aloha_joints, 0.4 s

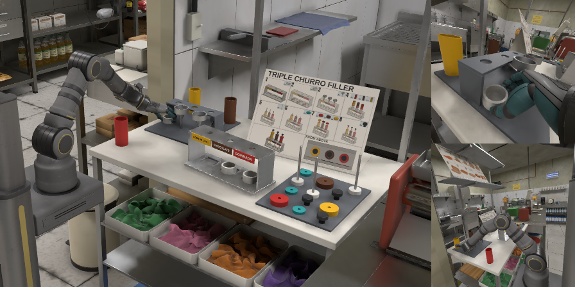R joints -6 32 10 97 -82 49 158, 620 5 27, 59 1 -81, 22 -96 15, 38, tips 12 14 104, 18 67 105, 3 63 105. Torso joints 463. Base. Camera -1012 -1387 890, 74 53 -41, 59 -81 3
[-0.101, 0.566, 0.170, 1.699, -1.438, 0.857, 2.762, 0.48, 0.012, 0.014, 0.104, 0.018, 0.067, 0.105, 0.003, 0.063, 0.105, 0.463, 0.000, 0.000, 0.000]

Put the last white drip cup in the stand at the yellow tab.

[-0.121, 0.396, 0.166, 1.962, -1.479, 0.852, 2.888, 0.29, 0.015, 0.033, 0.100, 0.017, 0.051, 0.102, 0.003, 0.059, 0.103, 0.463, 0.000, 0.000, 0.000]
